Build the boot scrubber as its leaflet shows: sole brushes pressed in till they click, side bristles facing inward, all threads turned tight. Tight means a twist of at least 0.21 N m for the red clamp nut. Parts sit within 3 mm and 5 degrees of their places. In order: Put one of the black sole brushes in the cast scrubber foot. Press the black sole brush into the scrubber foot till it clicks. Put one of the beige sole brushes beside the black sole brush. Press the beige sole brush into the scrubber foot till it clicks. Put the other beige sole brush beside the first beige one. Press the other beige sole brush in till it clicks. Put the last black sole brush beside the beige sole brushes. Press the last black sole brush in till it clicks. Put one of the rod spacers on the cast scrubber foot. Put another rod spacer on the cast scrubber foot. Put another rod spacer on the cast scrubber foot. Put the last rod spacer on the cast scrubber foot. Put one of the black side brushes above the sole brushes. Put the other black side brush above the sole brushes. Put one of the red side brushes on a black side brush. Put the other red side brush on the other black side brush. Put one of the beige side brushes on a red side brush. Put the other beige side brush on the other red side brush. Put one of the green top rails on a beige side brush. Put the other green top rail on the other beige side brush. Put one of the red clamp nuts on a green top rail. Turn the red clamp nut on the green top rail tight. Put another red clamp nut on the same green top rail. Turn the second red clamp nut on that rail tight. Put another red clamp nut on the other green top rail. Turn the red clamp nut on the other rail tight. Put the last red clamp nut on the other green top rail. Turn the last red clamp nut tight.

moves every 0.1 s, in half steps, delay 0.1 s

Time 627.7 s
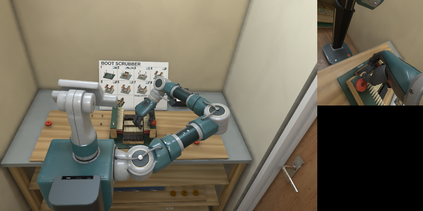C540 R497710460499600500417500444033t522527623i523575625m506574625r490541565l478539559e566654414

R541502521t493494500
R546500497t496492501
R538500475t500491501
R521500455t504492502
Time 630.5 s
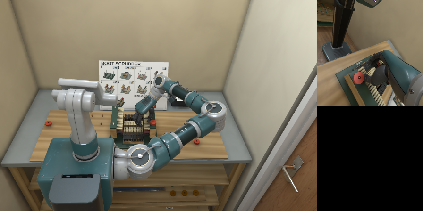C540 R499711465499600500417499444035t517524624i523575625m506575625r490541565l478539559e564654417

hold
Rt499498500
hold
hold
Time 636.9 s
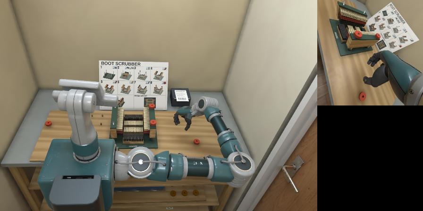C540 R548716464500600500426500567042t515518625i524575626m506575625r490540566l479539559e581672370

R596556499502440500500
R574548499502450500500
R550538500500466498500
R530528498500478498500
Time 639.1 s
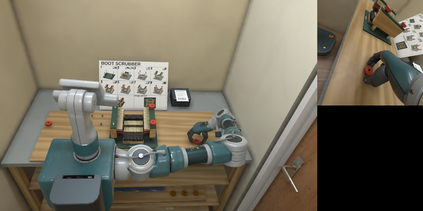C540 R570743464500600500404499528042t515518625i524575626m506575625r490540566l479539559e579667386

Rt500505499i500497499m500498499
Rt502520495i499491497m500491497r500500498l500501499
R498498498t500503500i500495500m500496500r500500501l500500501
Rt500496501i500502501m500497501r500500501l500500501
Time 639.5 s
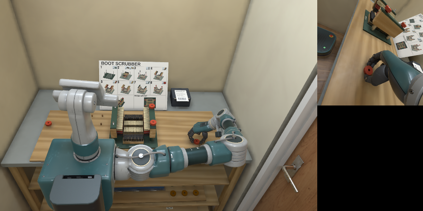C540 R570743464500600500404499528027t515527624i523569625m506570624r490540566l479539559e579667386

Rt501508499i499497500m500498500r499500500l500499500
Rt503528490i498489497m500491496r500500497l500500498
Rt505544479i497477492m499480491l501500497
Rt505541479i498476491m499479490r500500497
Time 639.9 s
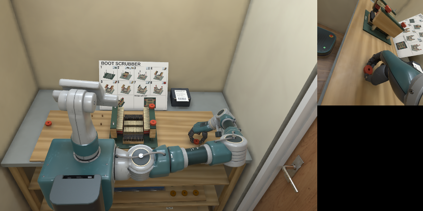C540 R570743464500600501404499528025t515528624i523569625m506567625r490540566l479539559e579667386

R498496498t505539480i498475490m499478490r500500497l501501497
R498490498t505537482i497476491m500481491r500500497
R498482498t504533485i496480494m500485494r500500497l500500498
R496472498t504528488i496484495m501488495r500500497l500500498
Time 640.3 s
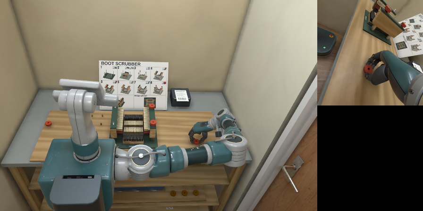C540 R570742464500600500404500528020t515531623i526567625m505564624r490540561l479540555e579667386

R496466498t503524491i497486496m500491497l500500498
R498464496t502519494i497488497m501493498r500501497l500501498
R498468496t502516495i498490497m500494498l500501498
R498480496t501513496i498491498m501495498
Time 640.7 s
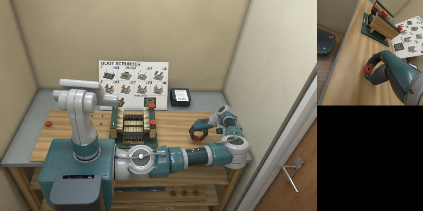C540 R570736464500600501404499528021t515530624i524568625m505565624r490540558l479540553e579666384

Rt501513496i498490497r500501499l500501499
Rt501515496i498489497m500494498
Rt502520494i498487496m500492497r499501499l500501499
Rt503524492i498486496m500491497r499501499
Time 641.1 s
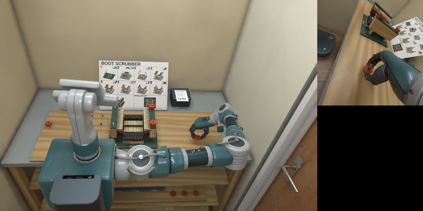C540 R570734464500600501404499528022t515529624i524568625m506565624r490541557l478541551e579666383

R494482498t503524491m500491496
R490452497500498500500r500501500
R472422498500496500500t502522492
R448404496500492500500
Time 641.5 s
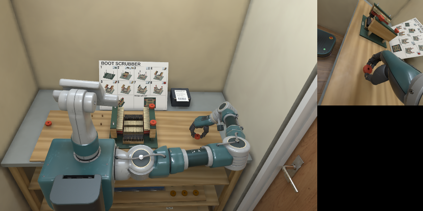C540 R569730464499600500404499527021t516530624i524568625m506565624r490542556l478542551e579666383

R422402494500490498500
R402414495500488498500t501521493m500492497
R386430496500486500500
R378446495500482502500t501520493i498487496
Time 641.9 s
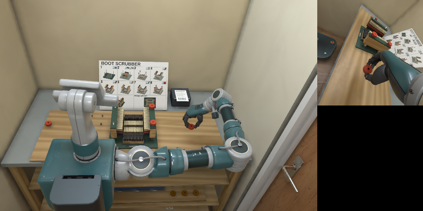C540 R556712464500600501402500521021t516530624i524568625m506565624r490543556l478542551e580666381

R374458493500482502500
R372466493500482500500
R370474493500484500500t502519494m500493498
R368480494500482502500
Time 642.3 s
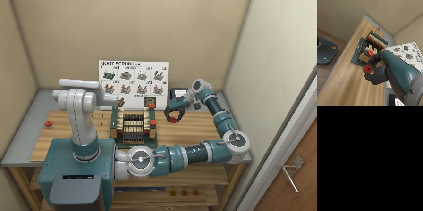C540 R531702463500600501400500509021t515530624i524568625m506564624r490543556l478542551e578662387

R368486494500482502500i498488497e478468559
R366490494500482502500e469462568
R366494492500484500500m500494498
R366498492500484500500t501518494
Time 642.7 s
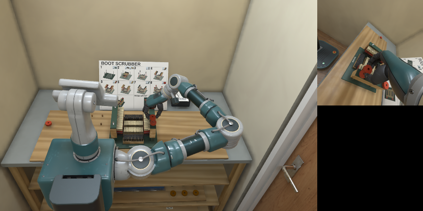C540 R504699463500600500400500496021t515530624i523568625m506565625r490543556l478542551e573655400

R368502494500482502500e448472580
R368506494500482502500t501517495i499488497e438474584
R378510495502484502500e436478576
R396514494502486502500e439486564
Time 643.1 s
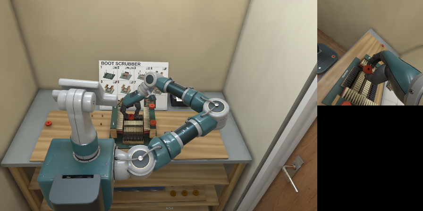C540 R477700462500600500401500484021t515530624i524568625m506565625r490543556l478542551e562649417

R422514496502490502500i498489497
R444514496500494500500
R466512498500496500500
Rt502516495m500495498
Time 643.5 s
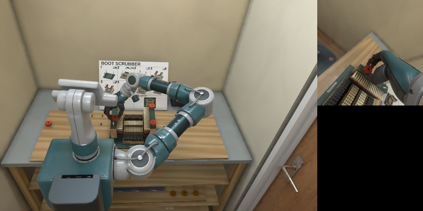C540 R460703461500600500403500476022t515530624i524568625m506565625r490543556l478542551e552647428

hold
hold
hold
R496506498t502517495
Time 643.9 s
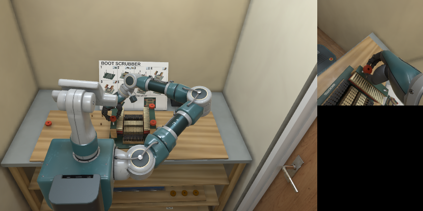C540 R459704461500600500403500475022t515529624i524568625m506565625r490543556l478542551e550647429

R498512498
R498516498
R498516498
R498516498
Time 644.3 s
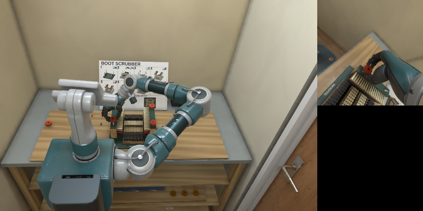C540 R459705461500600500403500476022t515530624i524568625m506565625r490543556l478542551e550648430

R498516498
R498512498
R498510498
hold
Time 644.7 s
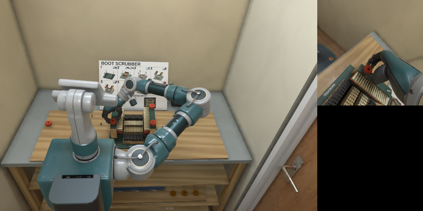C540 R458709461500600500403500475022t515530624i524568625m506565625r490543556l478542551e550649430

R498502498
hold
Rt502518494
hold
Rt501509497i499494498m500497499
Rt500499500i500499500m500499500
Ri500501500m500501500
Rt500499500i500502500m500502500
Rt500499500i500502500m500503500
Rt500498500i500503500m500503500
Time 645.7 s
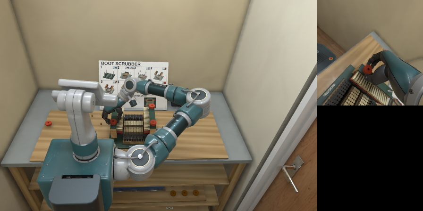C540 R459709462500600500403500475026t515527624i524570625m506566625r490543556l478542551e550650430

Rt500492500i500506500m500507500r500499502l500499503
Rt500493500r500498506
Ri500502500m500505501r500499505l501498506
Rl500499504
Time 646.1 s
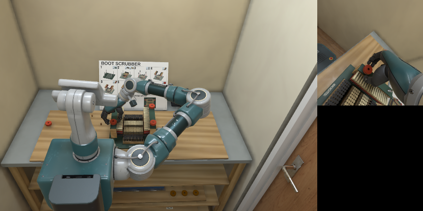C540 R459710461500600500403500476038t515520624i524575625m506573625r490541560l478541553e550650430

R489498485r500500502l500500503
R473498464r500500502l500500502e496488502
R459500455r500500502e487482507
R452500464r500500502e479488515
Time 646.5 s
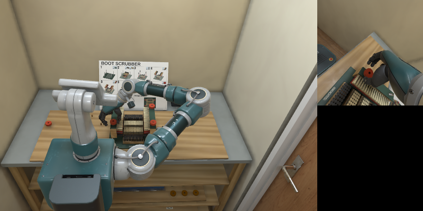C540 R456709458500600500403500476044t515515625i524574625m506574626r490541563l478540558e550649431

R451498488t500507500r500500502l501500501e472494520
R453498511t498510500e468498524
R468500532502500502500t495510499r500499501e477502518
R491502543t492506499r500499501l500499501
